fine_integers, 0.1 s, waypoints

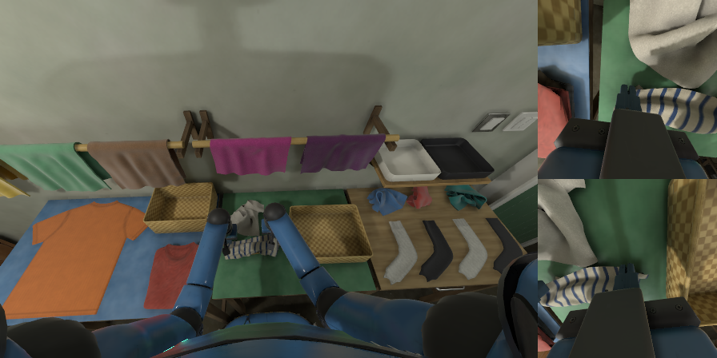R 474 -43 833, 10 0 -100, -1 -100 0, 2. L 464 151 815, 5 0 -100, 0 -100 0, 2. Base. Head -3 52. Camera 106 -4 1684, 62 -3 -78, -5 -100 0
47401,-4264,83332,31358,-104,1526,175,46352,15127,81474,-31374,56,-836,189,0,0,0,-526,8999

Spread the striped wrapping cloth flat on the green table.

47195,-4253,83700,31340,33,1796,0,46425,14925,82642,-31374,55,-1243,553,13,-5,-1,-532,8999
